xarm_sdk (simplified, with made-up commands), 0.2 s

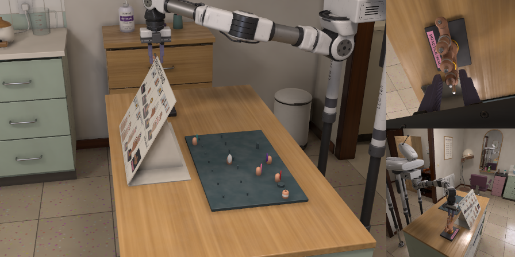R 813 -302 211, 0 1 -100, -99 17 0, 28. Base. Camera 1308 1527 825, -30 -85 -43, -94 33 0
arm.set_servo_cartesian([812.8, -302.4, 210.7, -179.9, 0.4, -99.7])
arm.set_gripper_position(219)
base.move(0.0, 0.0, 0.0)

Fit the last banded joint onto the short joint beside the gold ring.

arm.set_servo_cartesian([812.2, -301.1, 223.7, -179.9, 0.4, -99.7])
arm.set_gripper_position(250)
